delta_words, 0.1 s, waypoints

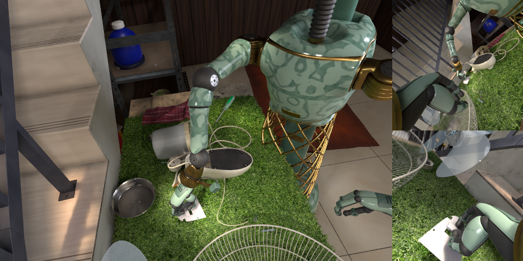R -100 698 341, 13 99 -9, -90 8 -44, 3, tips 14 27 91, 15 49 92, 6 38 53. L 307 581 267, -45 89 8, 85 45 -26, 9, tips 13 -29 105, 17 -50 105, 3 -50 105. Camera 740, -7 71 71, 100 10 0

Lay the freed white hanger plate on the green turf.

R left 4 down 20 near 1 tipaway 0 close 3t501506497i501494497m500500500 L right 0 tipaway 0 open 1t500500500i500500500m500500499
